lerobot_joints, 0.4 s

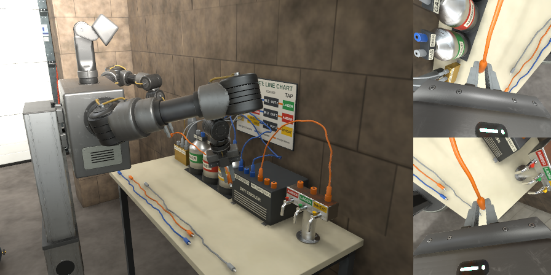R joints 109 40 -114 133 -69 -13 114, 462 -244 278, 28 5 -96, 88 -40 23, 15. L joints 102 67 -103 129 -73 -11 76, 459 379 275, 31 -7 -95, -92 -28 -28, 15. Torso joints 850. Base. Camera -73 -1210 785, 40 86 -30, 90 -43 -2
{"right_j1.pos": 109.4, "right_j2.pos": 39.6, "right_j3.pos": -114.1, "right_j4.pos": 132.6, "right_j5.pos": -68.6, "right_j6.pos": -12.8, "right_j7.pos": 113.6, "right_grip.pos": 14, "left_j1.pos": 101.9, "left_j2.pos": 66.5, "left_j3.pos": -103.1, "left_j4.pos": 128.5, "left_j5.pos": -73.1, "left_j6.pos": -11.5, "left_j7.pos": 76.4, "left_grip.pos": 14, "t1.pos": 850.2, "forward.pos": 0.0, "left.pos": 0.0, "turn_left.pos": 0.0}

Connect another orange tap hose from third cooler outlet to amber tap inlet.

{"right_j1.pos": 108.7, "right_j2.pos": 47.4, "right_j3.pos": -112.1, "right_j4.pos": 123.1, "right_j5.pos": -64.8, "right_j6.pos": -9.6, "right_j7.pos": 100.9, "right_grip.pos": 0, "left_j1.pos": 101.1, "left_j2.pos": 60.6, "left_j3.pos": -100.6, "left_j4.pos": 124.6, "left_j5.pos": -70.5, "left_j6.pos": -10.0, "left_j7.pos": 83.1, "left_grip.pos": 0, "t1.pos": 850.2, "forward.pos": -0.1, "left.pos": 0.0, "turn_left.pos": 0.0}
